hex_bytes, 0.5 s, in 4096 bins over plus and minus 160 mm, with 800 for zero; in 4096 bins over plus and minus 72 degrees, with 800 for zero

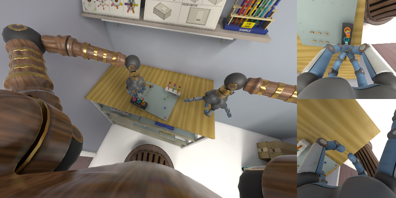R 402 628 318, 0 100 0, -40 0 -92, 18, tips 0 -19 163, 146 0 157, 0 19 163, -146 0 158. L -83 617 438, 0 100 0, 38 0 -93, 7, tips 0 13 178, 13 0 178, 0 -14 178, -13 0 178. Base. Camera 1618, 0 84 54, 100 0 0

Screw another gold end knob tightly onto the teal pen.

800800800800800800E7E8008008008008008008008008008008008008017FF803803803D9FFFF800800800800800800800800800800800800800800800
